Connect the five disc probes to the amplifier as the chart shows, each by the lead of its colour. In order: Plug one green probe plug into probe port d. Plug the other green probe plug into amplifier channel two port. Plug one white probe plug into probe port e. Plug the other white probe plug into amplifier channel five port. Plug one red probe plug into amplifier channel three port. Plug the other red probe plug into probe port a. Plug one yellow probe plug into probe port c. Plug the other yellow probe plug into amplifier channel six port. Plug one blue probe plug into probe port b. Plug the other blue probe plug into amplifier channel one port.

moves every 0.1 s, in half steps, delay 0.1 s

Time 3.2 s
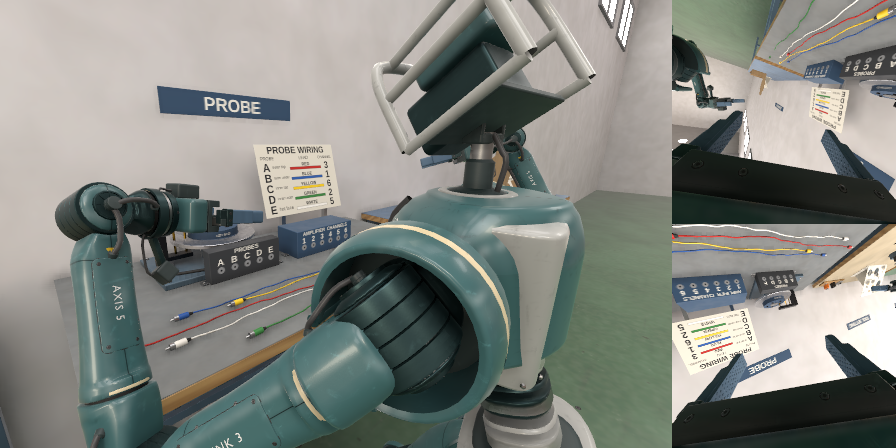C515 R561514466407531521474488404110e646563442 L458533386547521586412507546110e456586309

hold
R500496500 L500496500
R500482500e500482500 L500482500e500482500
R500466500e500466500 L500466500e502466499
R500454500e500454503 L500452500e498454501
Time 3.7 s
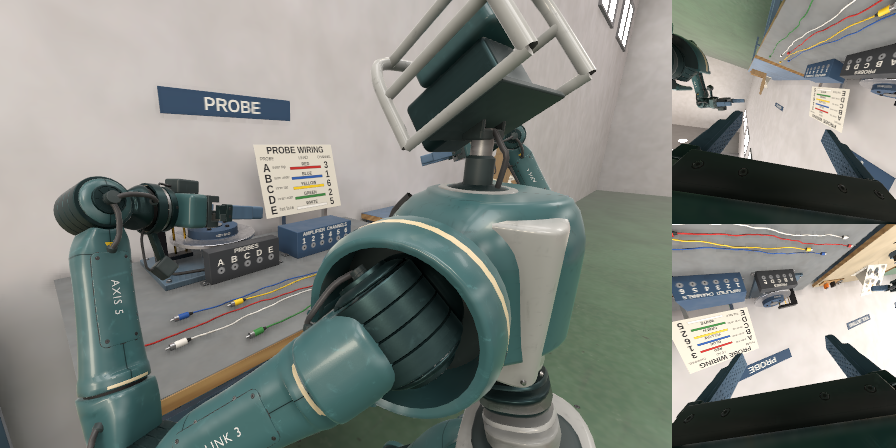C515 R561511466407531521474488404110e646561442 L458530386547521586412507546110e456585309

R500450500e499452506 L500450500e494452502
R500452500e499454506 L500454500e496454501
R500458500e500458500 L500458500e500460500
R500460500e500460497 L500460500e500460500
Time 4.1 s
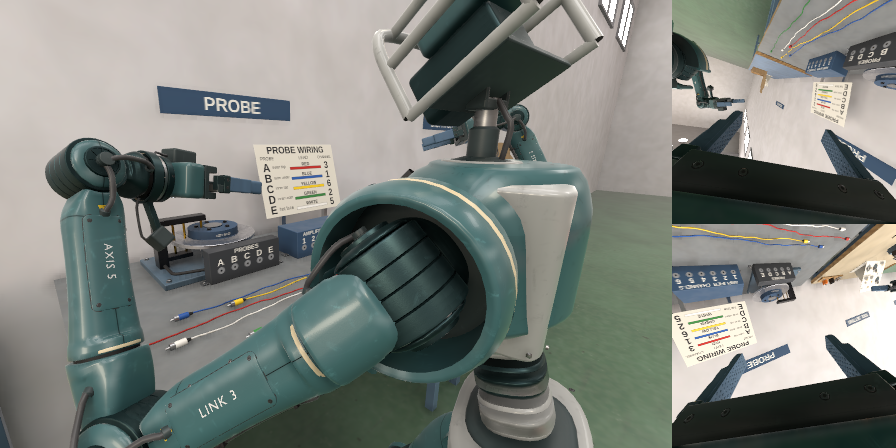C515 R561500466407531521474488404110e645551444 L458520386547521586412507546110e455575310

R500462500e500462497 L500462500e502462499
R500468500e501466494 L500468500e504466499
R500480500e501478492 L500480500e508476497
hold
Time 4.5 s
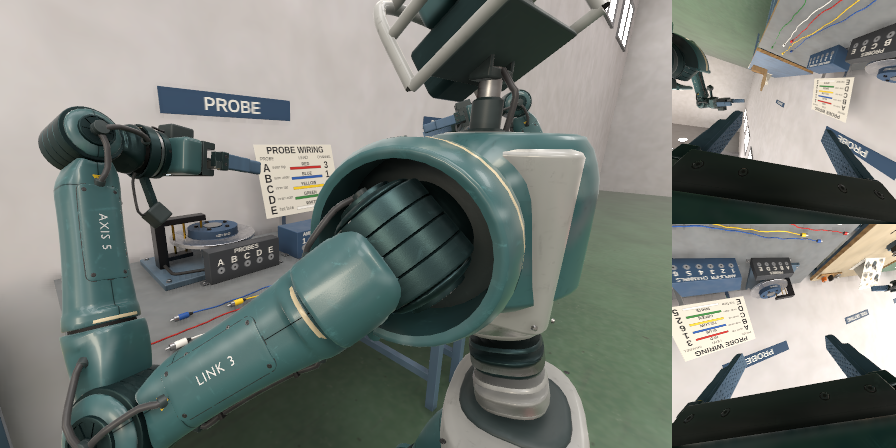C515 R561493466407531521474488404110e646543443 L458512386547521586412507546110e455566309

hold
hold
hold
hold
B501499499
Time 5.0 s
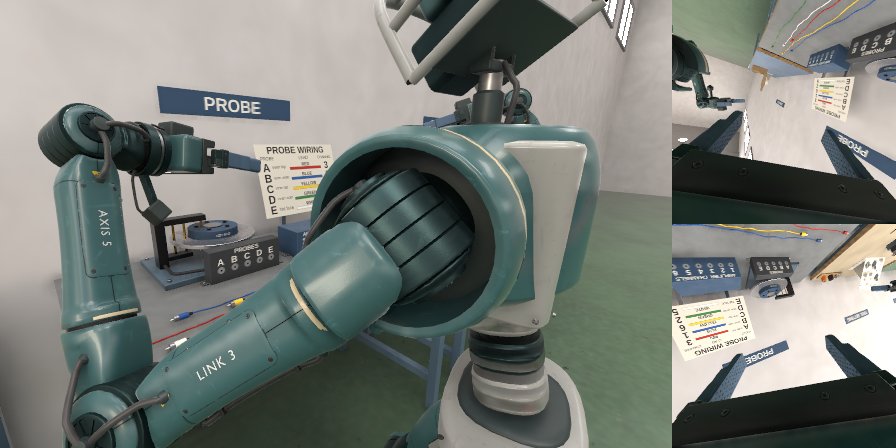C515 R561493466407531521474488404110e646542442 L458512386547521586412507546110e456565309

R500500500 B502495497
B504490493
B506484490
B509479486
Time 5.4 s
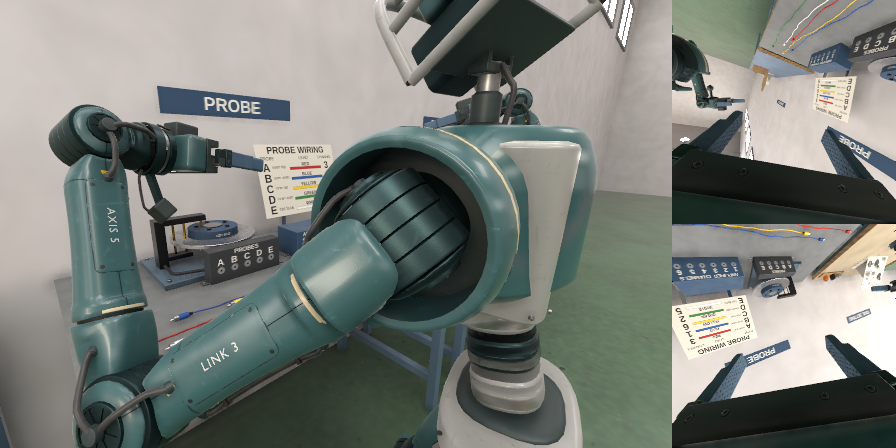C515 R563492469407531522473488404110e647542443 L459512390548521585412507548110e456565312

B511475484
B512471481
B513468479
B514466477
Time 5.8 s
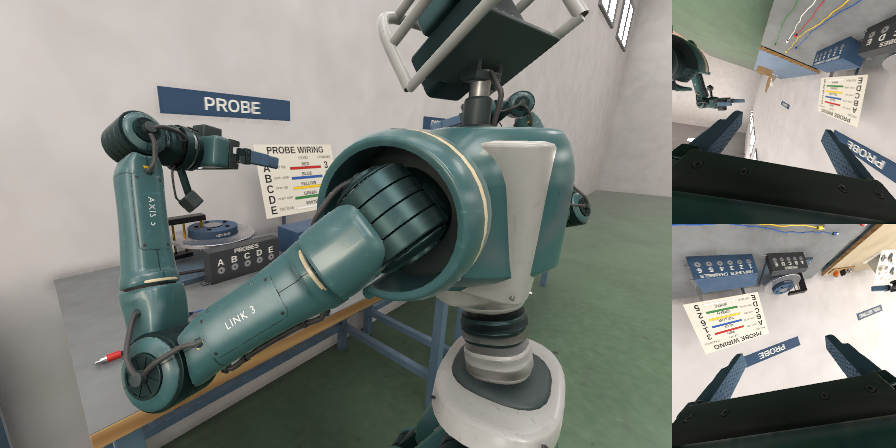C515 R571493481409531527468488406110e653542450 L463512408552521583415507552110e456565329

B514464477
B514464476
B515464476
B515465476
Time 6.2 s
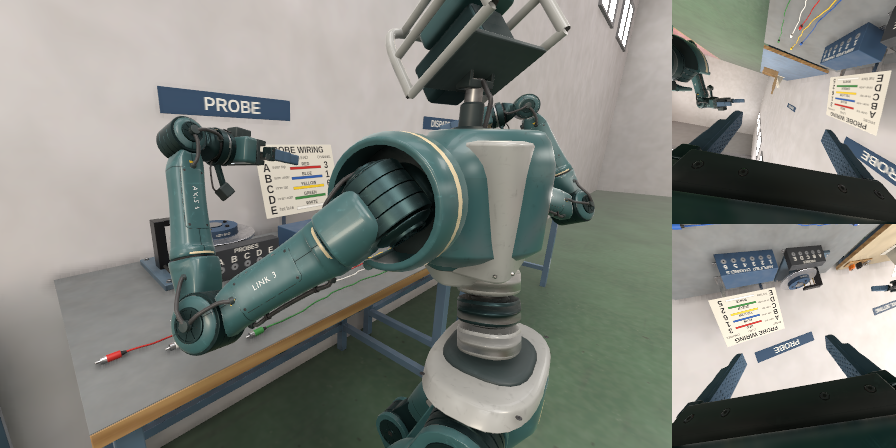C515 R584493497411531534461488409110e663542460 L471512431558521579419507558110e458565352

B514466478
B512468480
B511472482
B510476484
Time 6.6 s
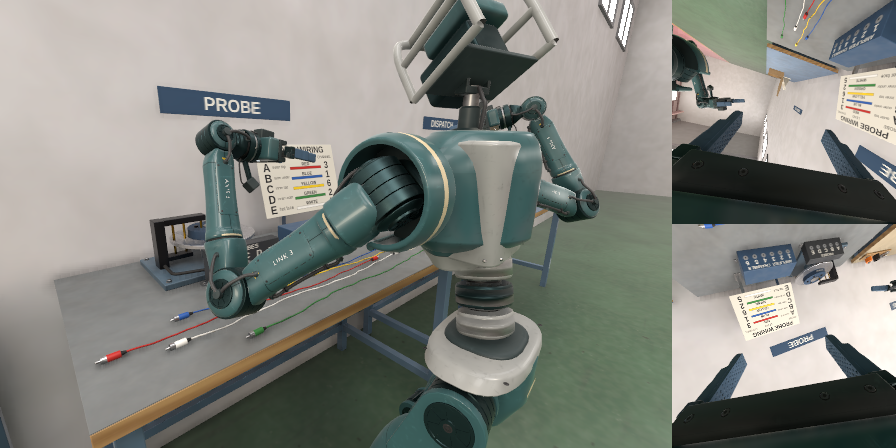C515 R596493510413531539455488411110e673542468 L479512452563521575423507563110e461565375

B508481487
B506486490
B504491494
hold
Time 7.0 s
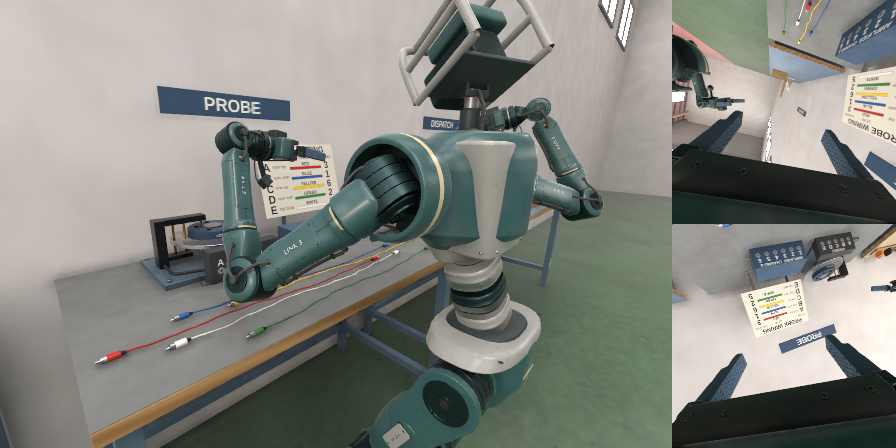C515 R603493517415531543452488413110e679542473 L484512464566521572425507566110e463565389

hold
hold
hold
hold
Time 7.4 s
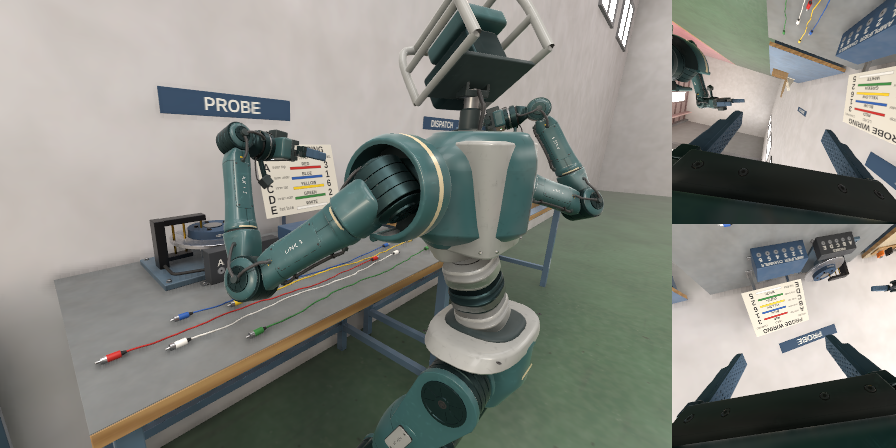C515 R603492517415531543452488413110e679542474 L484512464566521572425507566110e464565390

R498510504500498497460 L499506496498500501460
R498520507502496493460 L497514490495500504460
R497532512505490486460 L495526487492500509460
R496544518504486479460 L492534483487500513500
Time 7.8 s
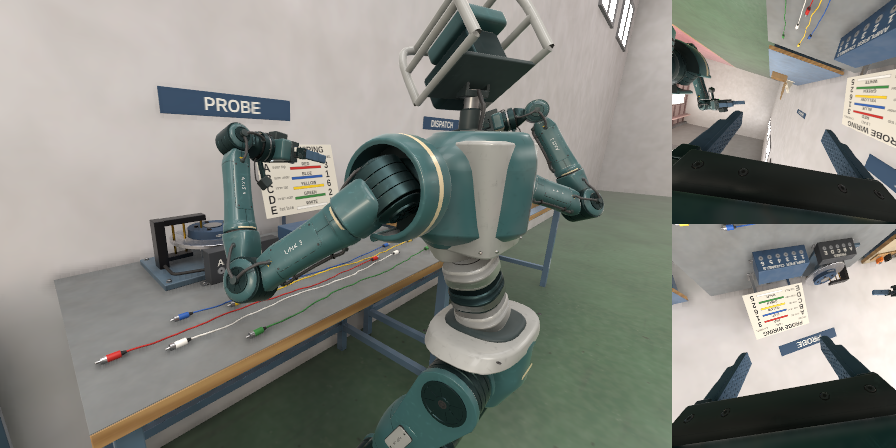C515 R603496518415533541454491412091e679542473 L484514462565524572425507566110e463565389

R494554522506484475460 L490542477482502516500
R494558522508482471460 L488548471478502520460
R496560521508480468460e500490516 L488550469477502523460
R497562522508480468466e498488520 L488552469477502523460e486480455
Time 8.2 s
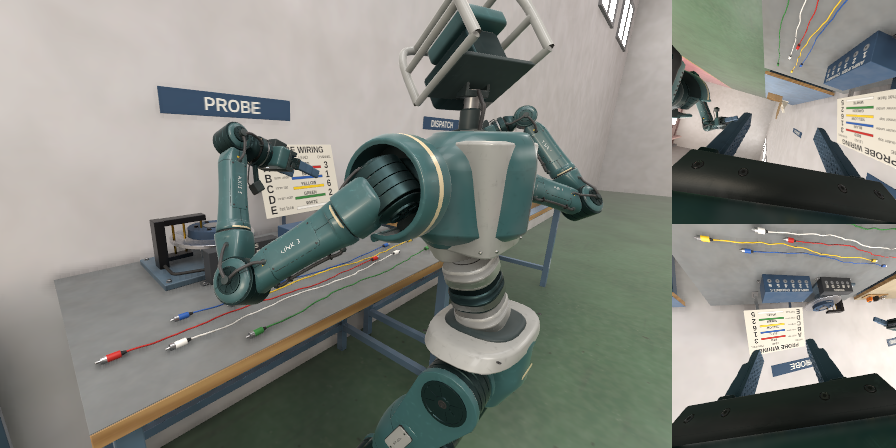C515 R602507523418548532465504406055e679541474 L482524457562542567425506566082e461563382

R497560525508480468500e499486518 L488552469476502521460e484472447
R497560525508480468500e501482517 L487552467476500521460e486472450
R497560525508482468500e499480518 L486552465477500523466e487472451
R498560527508482468500e499480521 L486550465477502523500e486466450
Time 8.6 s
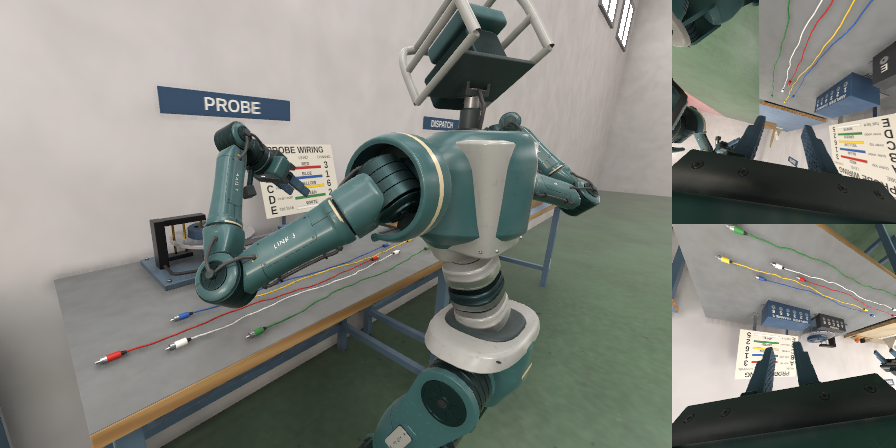C515 R601521529428565523483516403026e679538478 L479535450553562557425505566046e458558372

R498558527508480468500 L486550465476502521500e488458449
R498558527508480468500 L483550465476502521500e490458452
R498558527509480470500 L483548465477502523500e493458455
R498558527509482470500 L484546464477500523500e495460461
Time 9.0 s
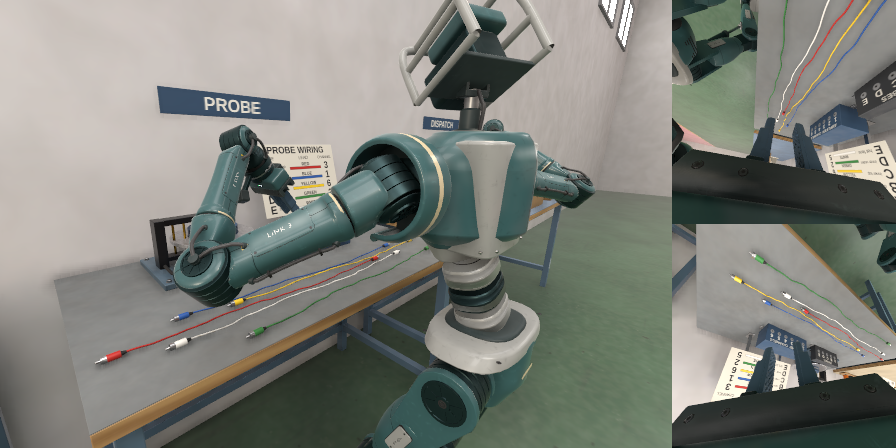C515 R600534535442580518502523403026e679533483 L476546442542579544425504566026e456550361

R499556528508482468500 L483546462477500523500e498470471
R499556531508480468500 L483546462476502521500e497470474
R499556531507480469500 L483544462476502521500e497468474
R499554531509482470500 L482542461477502523500
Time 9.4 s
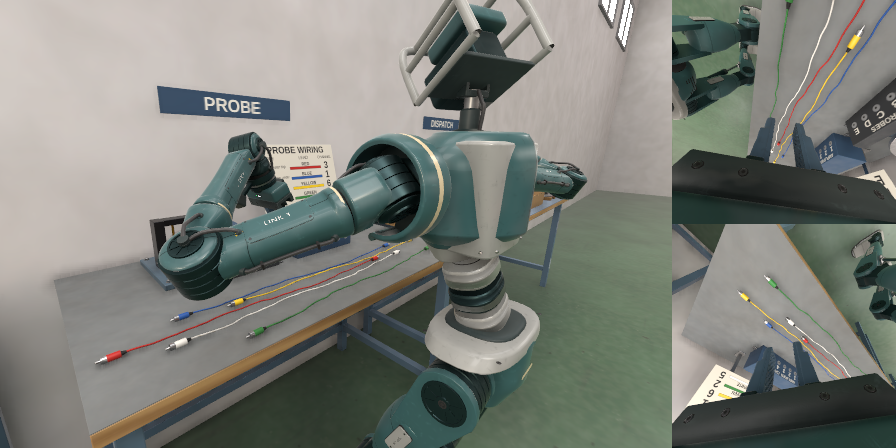C515 R600547541460590515523526406026e677528490 L472556434528592528425503566026e455543354

R499552531509482470500 L484542460477500523500
R497552532508480468500 L482542458476500521500e502486486
R497552535508480468500 L482540458476502521500e500478484
R497552535509480470500 L481538459477502523500e501484489
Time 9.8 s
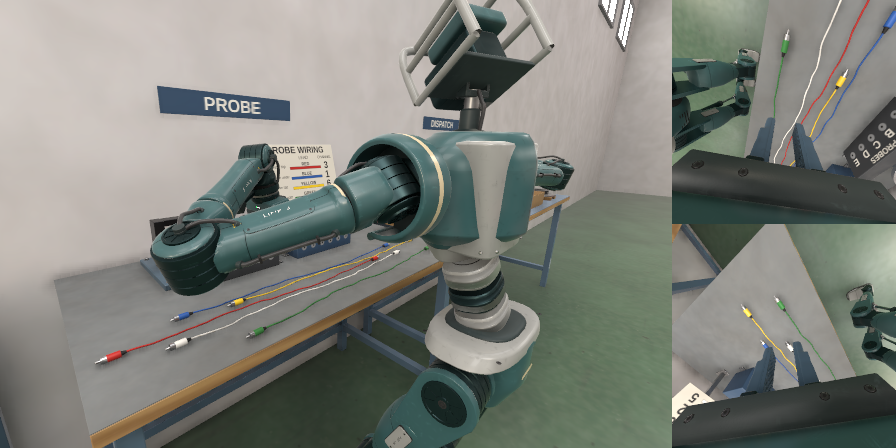C515 R600559548480597516542524412026e673523498 L468565425512599511426502567026e455539350

R499552534508480471500 L481540459477502523500e501490489
R500552533509480470500 L482542461477500523500e501490494
R499552531509480470500 L484544464476500521500e498498501
R498554530508480468500 L484546467476502521500e498504507
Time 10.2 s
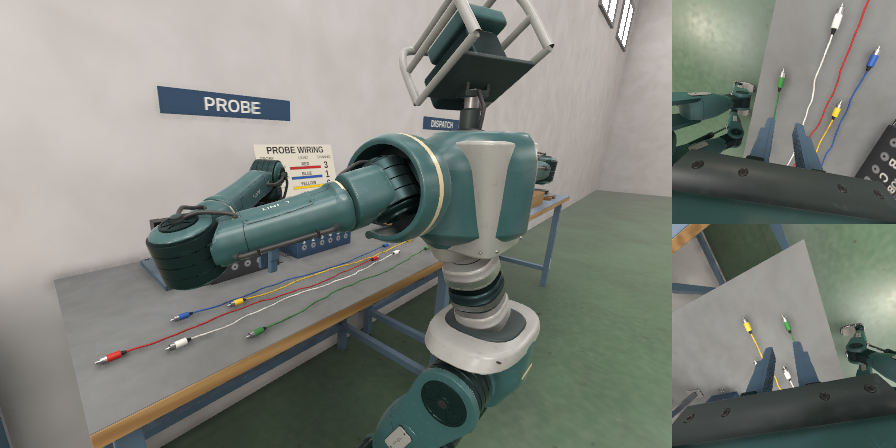C515 R600570556500598521560517422026e666520508 L464574416495600494426500567026e455536347

R501554527508482468500 L486546473477502523500e496506511
R502554522508482471500 L488546479479500522500e494506518
R501556517507482474500 L493544485481500518500e492508519
R501554512506484478500 L495540491485502514500e494508522
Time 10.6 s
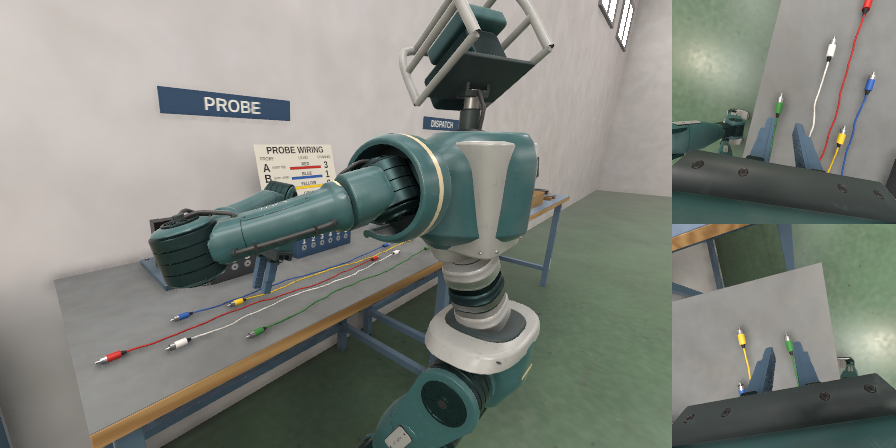C515 R600582561519594527573505432026e658520516 L461584410479595477427500568026e455537350

R502542506505490486500 L498532497492502509500e495504514
R501528502502496493500 L499522498e498498507
R502514499 L500510500498500501500
hold
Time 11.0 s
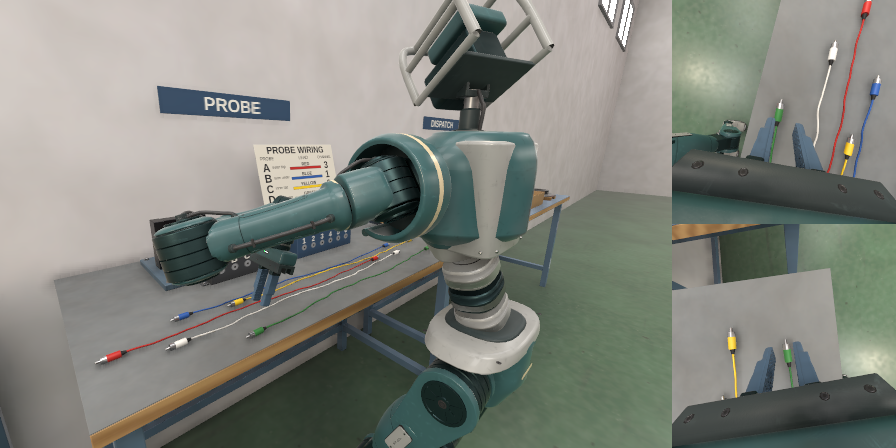C515 R600591563526591531577499437026e654520520 L461590410474592472427500569026e454537353

hold
hold
R497504500 L500506497
R496512498500502500500 L498514494
R495524494500504500500 L497524490500498500500
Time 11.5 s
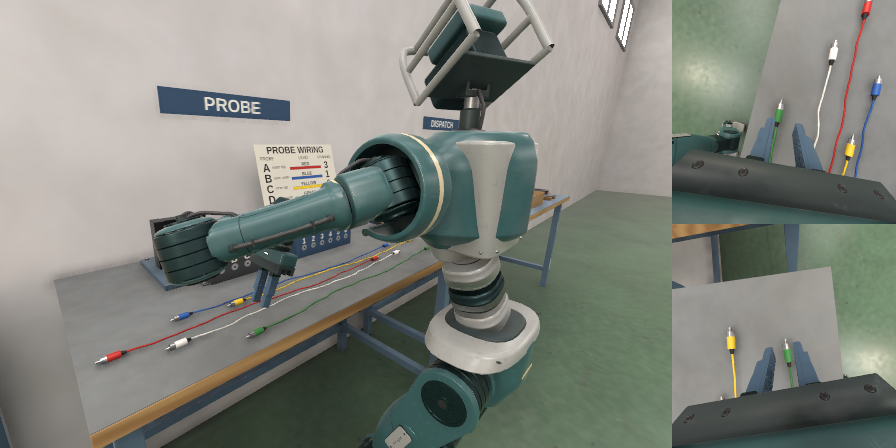C515 R600592562526592531577500437026e653520520 L461591409473592472427500569026e454538353

R493534491500506500500 L496534485
R492540493500506500500 L495542484500498500500
R493542495500506500500 L495544487502498499500
R498542497 L497544492502498499500
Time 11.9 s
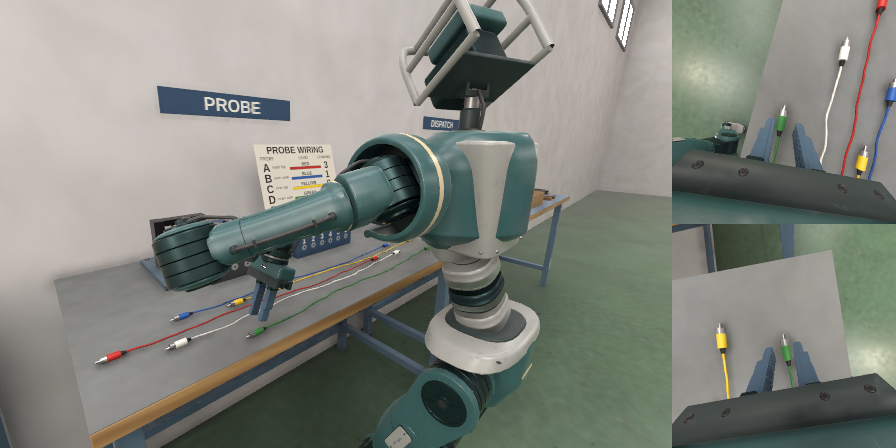C515 R598599561527591530575499433026e650522522 L460599406474592471426500567026e455539350

R500538500 L496540495
R501528502 L499530498
R500518500 L502518499
L500508500
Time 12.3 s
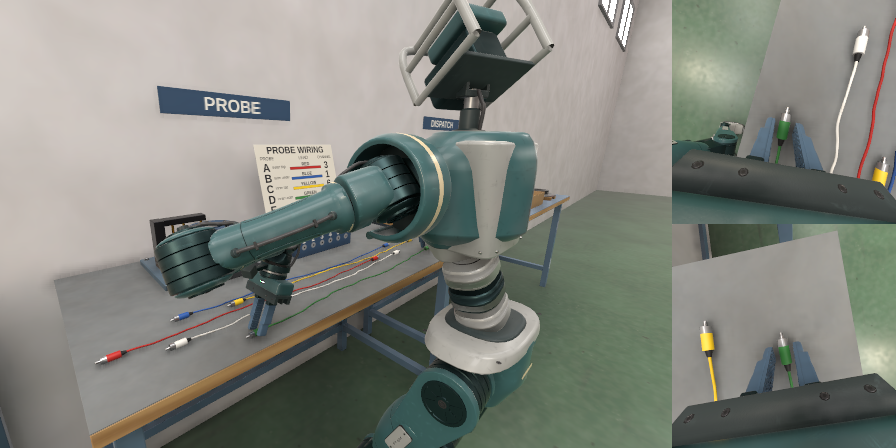C515 R598606561528591530574499433026e647523524 L459607405475592472426500567026e456541349

hold
hold
hold
R500500500500500500474 L500500500500500500474
hold
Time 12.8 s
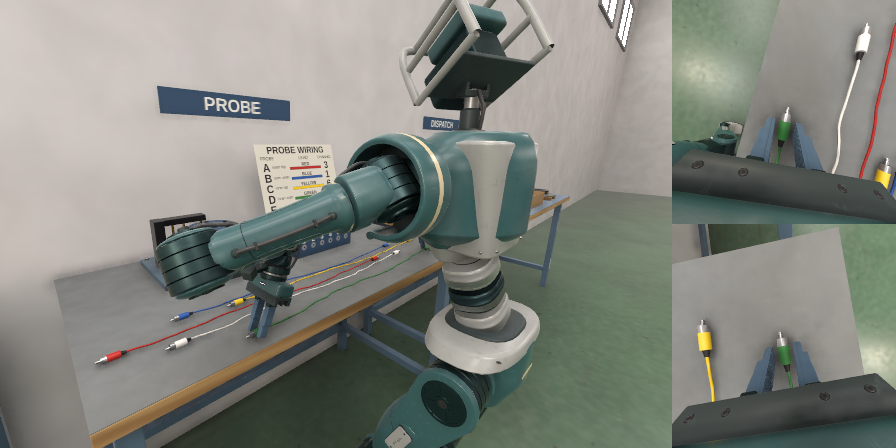C515 R598607561527591530574500433026e647524524 L459608405474592472426500567026e456541349

hold
hold
hold
hold
R499494498 L501494502
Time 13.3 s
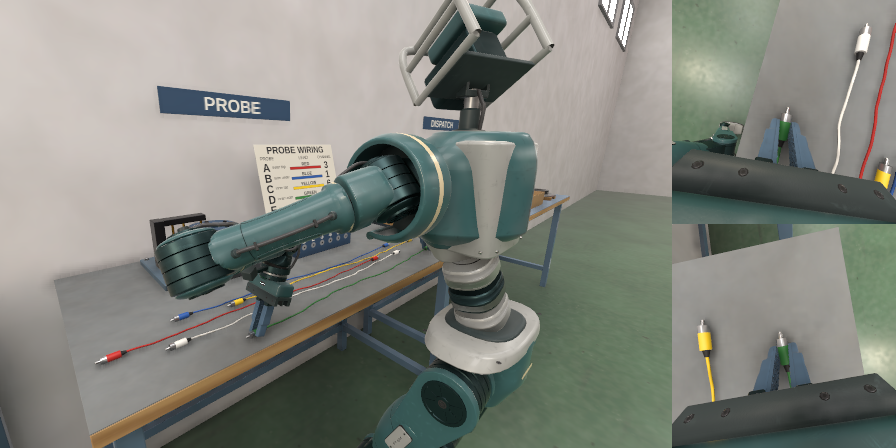C515 R598607561528591530574500433014e647524524 L459608405474592472426500567014e456541349

R498484497 L502484503
R492466493 L507466509
R483446485 L511444517
R469432476 L516430530500506500500
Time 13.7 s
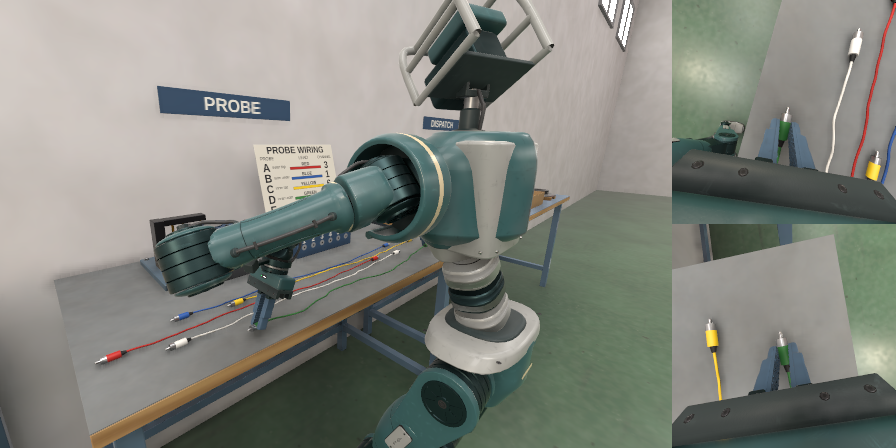C515 R597602559527592530574500433014e648523523 L460602407474593472426500567014e456540350

R452428464500496500500 L517424545498514501500e478486550
R435432459502488499500 L518430555497524500500e474474564
R426442457502476499500 L516442556499532498500e477466561
R420456453500468500500e453484524 L515454555500536500500e480460556
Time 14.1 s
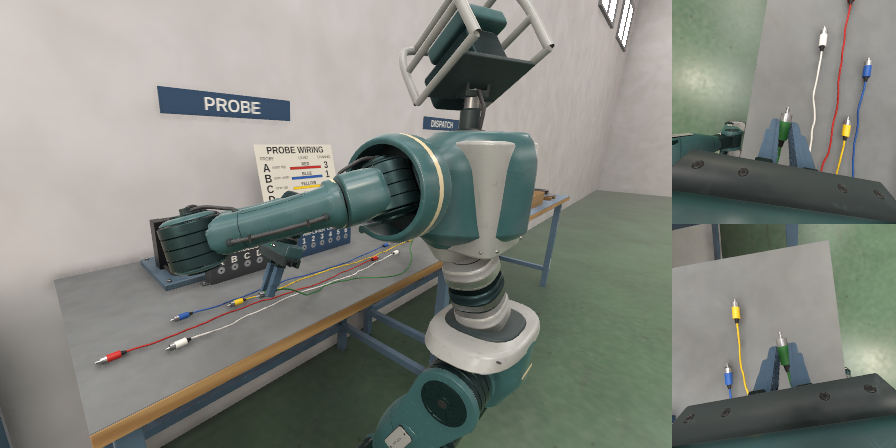C515 R585587552525591532578500438014e645521525 L464587417471592475436500576014e452537360

R420466453500464500500 L512460554500536500500e483456554
R419470454499462498500 L512462557500536500500e488452555
R419472454497462500500 L512464561500536500500e490450556
R419472454498462501500 L512466561500538500500e494450551
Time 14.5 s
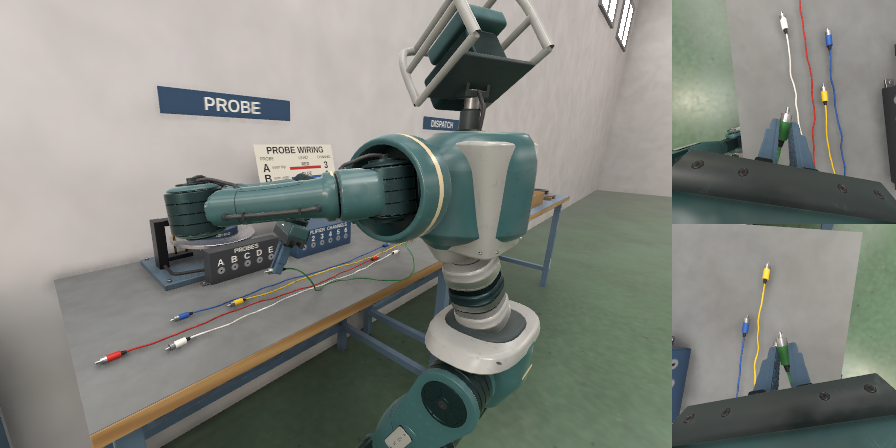C515 R567579542516591538592499462014e634518531 L467578429465592484459500591014e448527372

R419472454501462502500 L512466561500538500500
R419472454500462500500 L512468561502536499500
R419474454498462501500 L511470563502536499500e504454540
R417474453498464501500 L509474564501538502500
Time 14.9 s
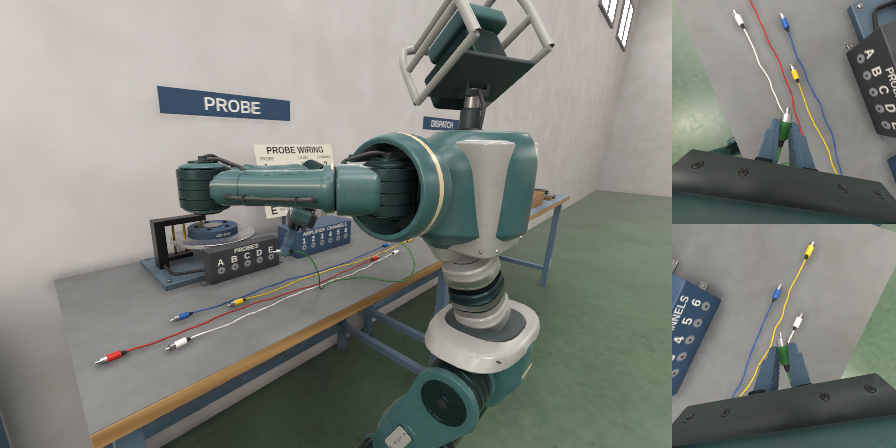C515 R549573532505591540599499490014e619515534 L470571443463593494486500599014e447520383

R417472453500464500500 L505480568501538502500
R417472453500462500500 L499492570500536500500
R416476454500462500500 L493502569500536500500
R414484458498462501500 L489516567500538500500
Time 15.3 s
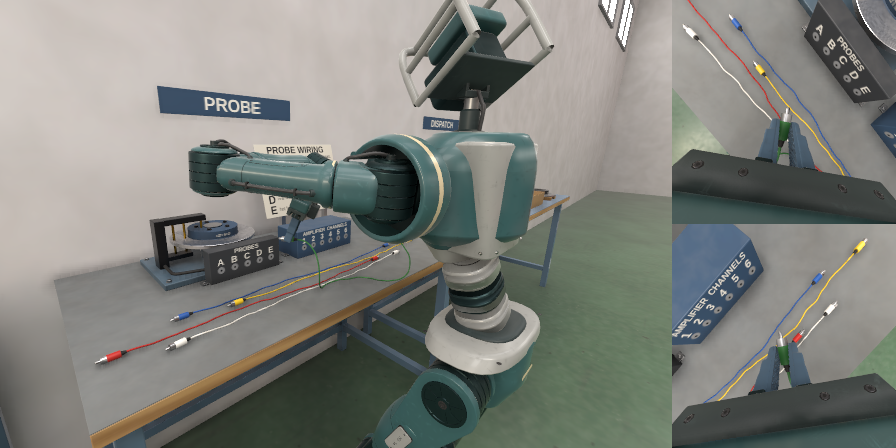C515 R531567521493591540598499518014e603512535 L470568458462592505514500599014e449513392

R410494463498462501500e432492487 L481528560501538502500
R412514475501462502500e439500487 L475536553503538500500
R414536491501462502500 L475544545502538499500e497532500
R425556508498464501500 L472550539500536500500
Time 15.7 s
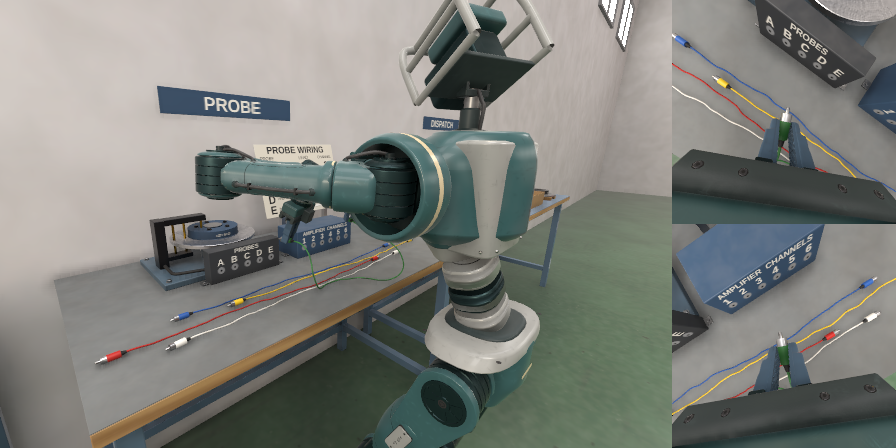C515 R511567515482591536589499545014e587511532 L466574470465592516542500591014e449516396

R437570524498462501500 L470552536501536502500
R447580533501466502500 L468554537501536502500
R455586540501474502500 L465562540500534500500
R461586541500484500500 L464564541500526500500
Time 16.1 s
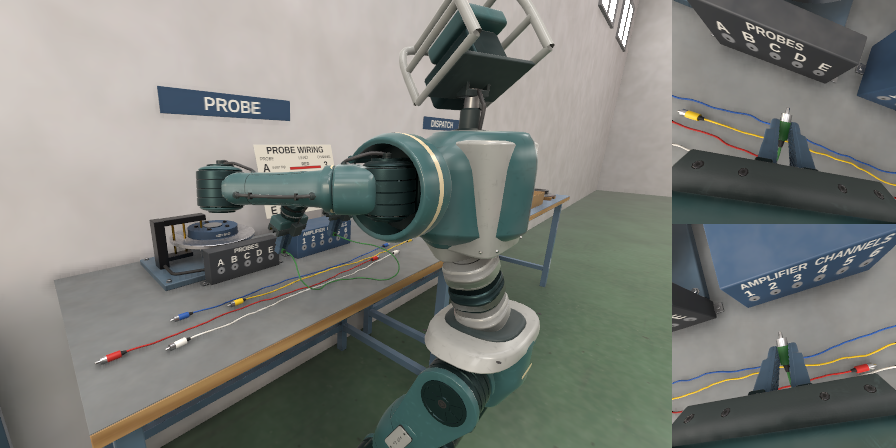C515 R498583520474592530575500566014e581518531 L459586479471592524565500576014e449522396

R466576537 L464562538500514500500
R474558528 L469550529
R483538521501500502500 L479534519503500500500
R493522513 L490518510
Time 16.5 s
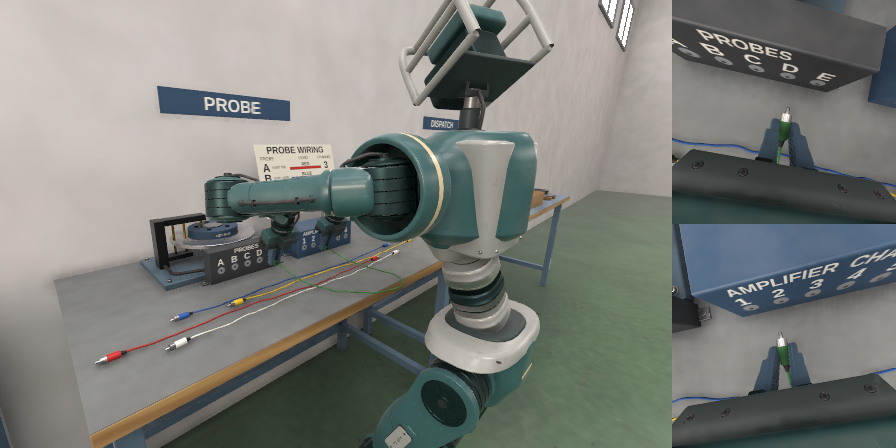C515 R491597527472592529571500570014e577527529 L452598486473593527572500570014e451528400

hold
hold
hold
R498500504 L494500502
R497500510 L489502506
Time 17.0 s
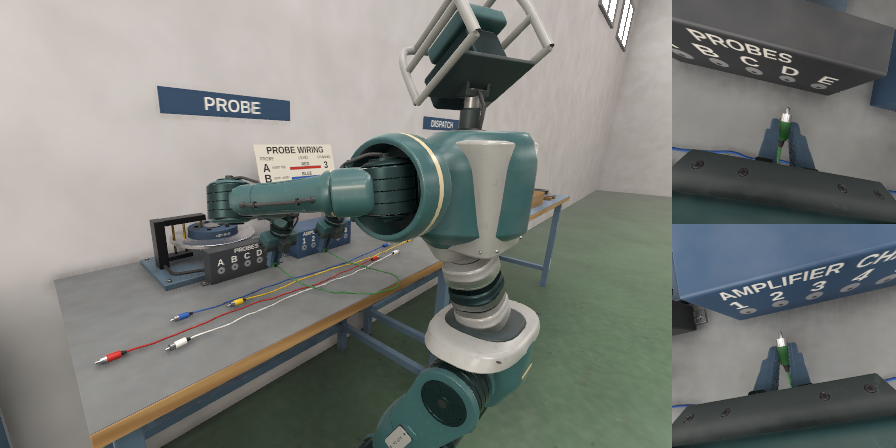C515 R490599528472591529571500570014e576528528 L452599487473592528571500570014e451530401

R495498517497500500500 L483504508499500498500
R492498522 L477504510
R487498525 L475502514
R483500521 L478500517
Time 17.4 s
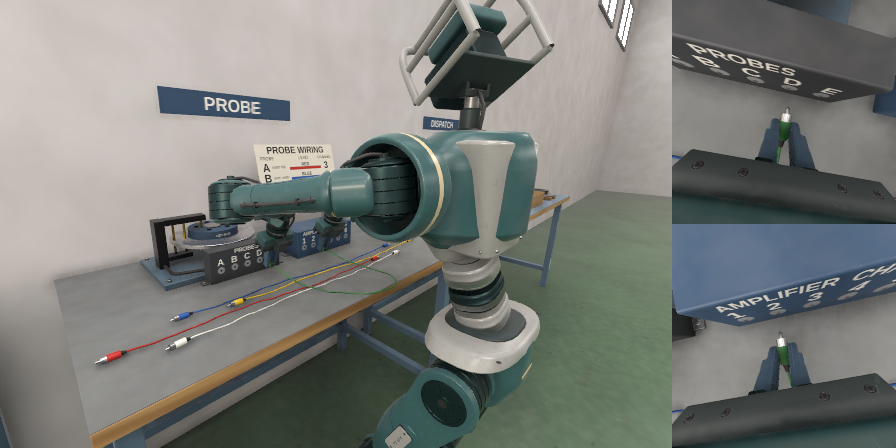C515 R489599532472592528571500570014e576528528 L448600489474593527571500570014e452530402

R487500515 L484500515499500498500
R490500510 L490500510
R493500508 L493500508
R492500506 L493498508
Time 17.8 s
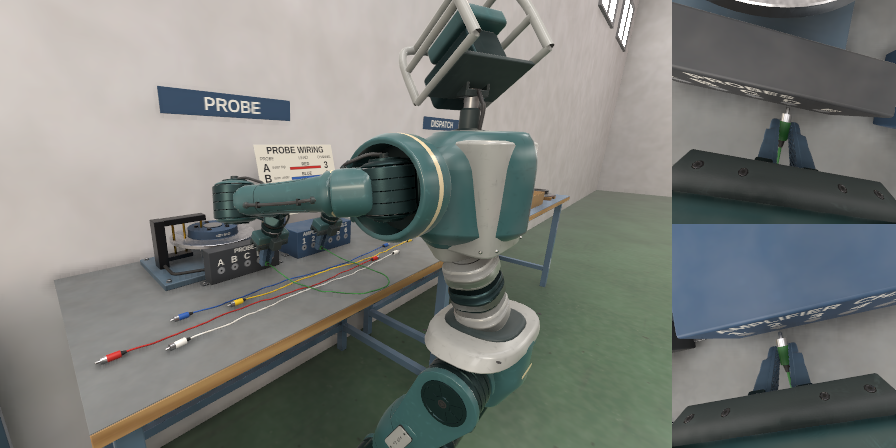C515 R486599535472592528571500570014e574529527 L444600492475593526571500570014e453530405

R492500509 L490498510
R489500511 L487500513501500502500
R484500515 L484500518
R482500519 L480500520
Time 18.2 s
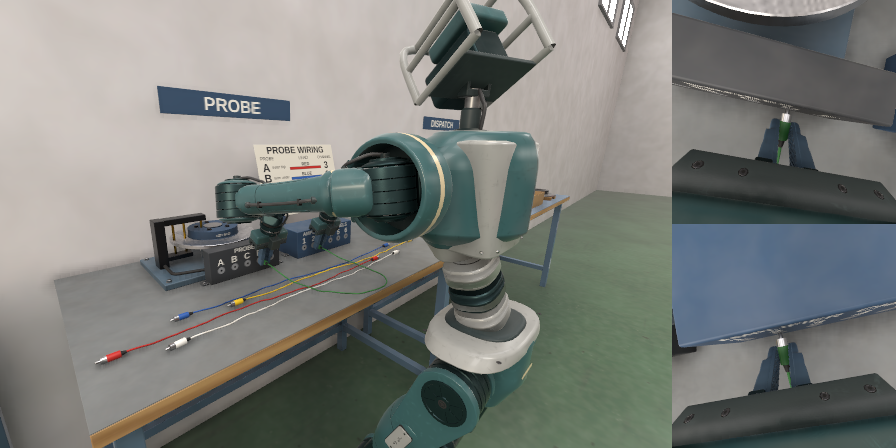C515 R485599536472592528571500570014e572529526 L443600493475593526571500570014e454530406

R484502518
L490500513
R495502504 L496500508
R502502499 L501500502
